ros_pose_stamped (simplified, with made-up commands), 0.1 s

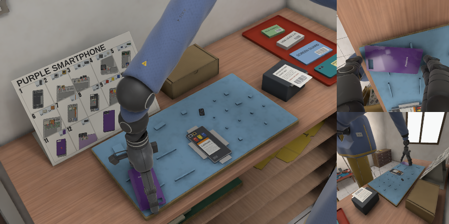R 615 244 45, 0 0 -100, 92 -40 0, 152, tips 0 -92 176, 15 91 178, -15 91 178. Camera -46 645 1034, 58 -45 -68, -67 -74 -8
pose: {position: {x: 0.6148, y: 0.2444, z: 0.0447}, orientation: {x: 0.837, y: 0.547, z: 0.000, w: 0.001}}
gripper: {position: 0.1523}
thumb: {thumb_x: 0.0000, thumb_y: -0.0921, thumb_z: 0.1762}
index: {index_x: 0.0152, index_y: 0.0907, index_z: 0.1779}
middle: {middle_x: -0.0152, middle_y: 0.0906, middle_z: 0.1782}

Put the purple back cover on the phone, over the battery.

pose: {position: {x: 0.6137, y: 0.2444, z: 0.0393}, orientation: {x: 0.836, y: 0.548, z: 0.000, w: 0.001}}
thumb: {thumb_x: 0.0000, thumb_y: -0.0917, thumb_z: 0.1764}
index: {index_x: 0.0152, index_y: 0.0899, index_z: 0.1781}
middle: {middle_x: -0.0152, middle_y: 0.0899, middle_z: 0.1783}
